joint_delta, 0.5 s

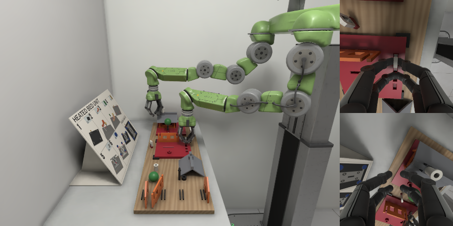R joints 9 44 43 4 144 111 -72, 668 -291 143, 0 0 -100, -89 -46 0, 16, tips 18 -16 147, 18 16 146, -18 15 146, -18 -15 146. L joints -34 0 71 22 37 -112 69, 482 -71 59, 1 -1 -100, -100 2 -1, 0, tips 18 6 146, 18 -10 146, -18 -6 145, -18 4 145. Torso joints 811. Base. Camera 596 977 582, -2 -94 -33, -100 2 -1

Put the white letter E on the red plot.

R500498504500499501499500t500500500i500500500m500500500r500500500 L498502498496498498503507t500504499i500496499m500496500r500504500 B500500500
